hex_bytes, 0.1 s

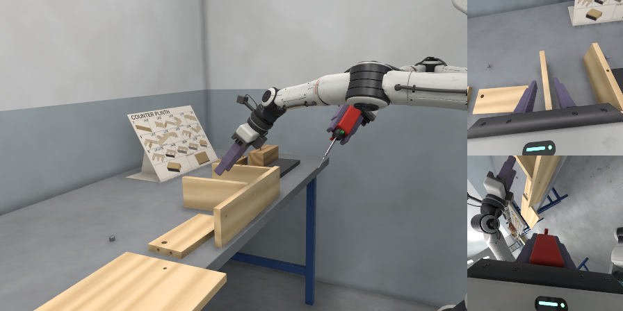R 291 181 1072, -55 51 -67, 72 70 -6, 42. L -38 280 1107, -58 77 27, 43 0 90, 44. Base. Camera 420, -1 21 98, 100 3 0

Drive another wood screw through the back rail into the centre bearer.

8067EB8AC8AF7E5887C04800800800800800800A89800800800
